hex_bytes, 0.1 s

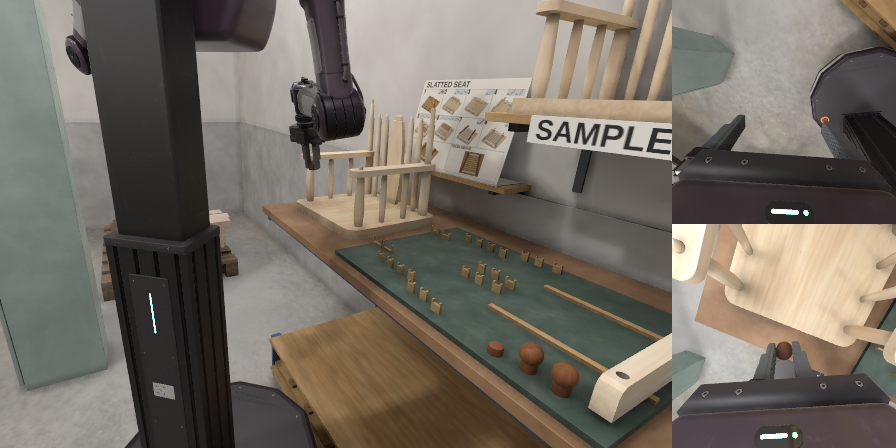R -65 201 1149, 11 98 17, 84 0 -54, 22. L -504 404 999, -22 97 4, 85 21 -49, 110. Base. Camera 1162, 1 32 95, 100 -3 0

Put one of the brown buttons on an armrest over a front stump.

8C97627937F780E80CFF1800800800800800800000800800800
